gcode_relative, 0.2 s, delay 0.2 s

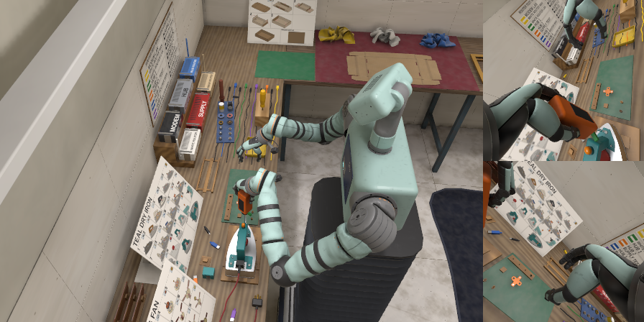R 396 -230 271, 0 0 -100, 100 0 0, 52, tips 12 7 105, 20 71 106, 5 71 105. L 396 -44 266, 0 0 -100, -82 57 0, 36, tips 11 -11 104, 20 -59 105, 6 -60 105. Base. Camera 289 884 1487, 8 -67 -74, -99 -11 -1

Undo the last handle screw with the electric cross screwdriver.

T1 G91 G1 X0.0 Y0.0 Z0.0 A0.0 B0.0 C0.0 S51.5
T2 G91 G1 X0.0 Y-0.4 Z-5.9 A0.0 B0.0 C0.0 S21.1
